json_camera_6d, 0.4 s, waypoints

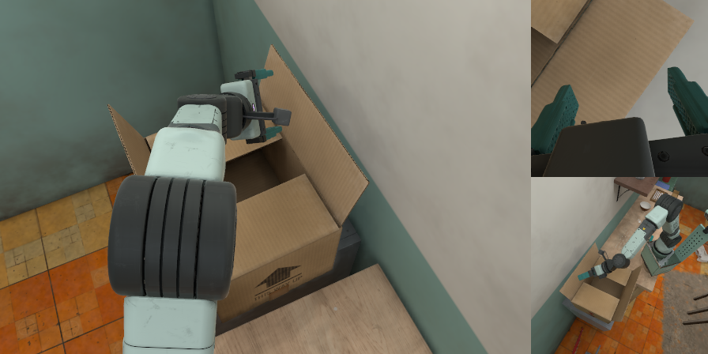R 6 -140 887, 44 -26 86, -16 -96 -21, 94. Camera 1910, -3 -52 -85
{"arm": {"position": [0.006, -0.140, 0.887], "rotation": [-0.882, 0.045, 0.468, -0.161, -0.964, -0.210], "gripper": 0.094}}

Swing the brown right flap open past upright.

{"arm": {"position": [-0.041, -0.077, 0.915], "rotation": [-0.911, -0.335, 0.241, 0.259, -0.919, -0.298], "gripper": 0.094}}
